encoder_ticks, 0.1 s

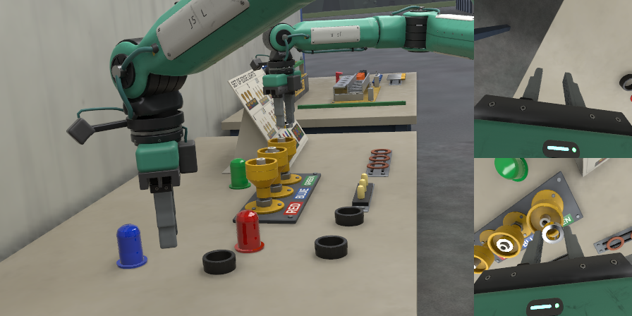R joints 99 60 -95 88 -85 93 -130, 624 -426 168, -1 0 -100, -37 -93 0, 34. L joints -43 134 28 94 121 -67 45, 603 406 181, 0 1 -100, 36 -93 -1, 34. Torso joints 590. Base. Camera 297 1076 442, 29 -93 -23, -96 -28 -8
3172,2727,965,3052,1076,3102,569,34,1559,3574,2368,3119,3427,1285,2565,34,590,0,0,2048

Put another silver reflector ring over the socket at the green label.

3170,2708,943,3040,1077,3076,574,32,1560,3574,2368,3119,3427,1284,2565,34,589,0,0,2048
